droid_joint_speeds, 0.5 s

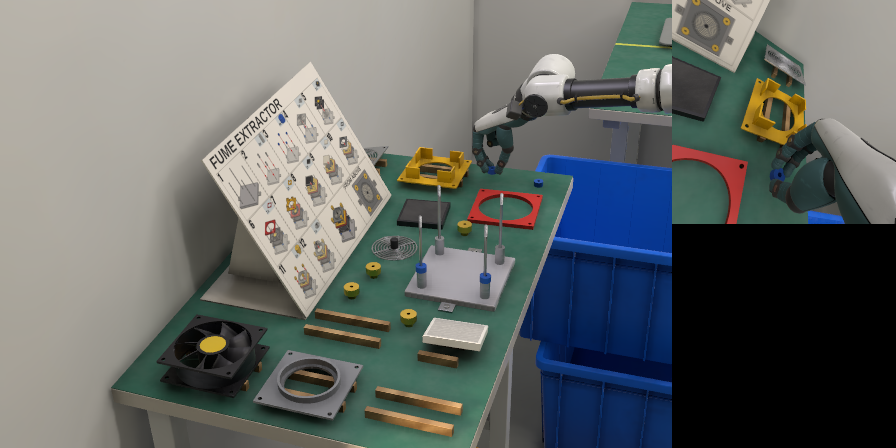R joints 10 46 60 38 -42 13, 423 -651 42, 0 0 -100, 86 -51 1, 8, tips 15 33 125, 24 57 125, 6 56 125, -10 41 57, -22 41 52. Torso joints 438. Base. Camera 483 1024 893, 13 -85 -50, -99 -12 -6

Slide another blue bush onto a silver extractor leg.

[-0.12, -0.16, 0.74, -0.61, -0.58, 0.75, 1.00, 0.000, 0.000, 0.000, 0.000, 0.000, 0.000, 0.000, 0.000, 0.000, 0.001, 0.003, -0.003, 0.000, 0.000, 0.000, 0.000, 0.000, 0.000, 0.000]
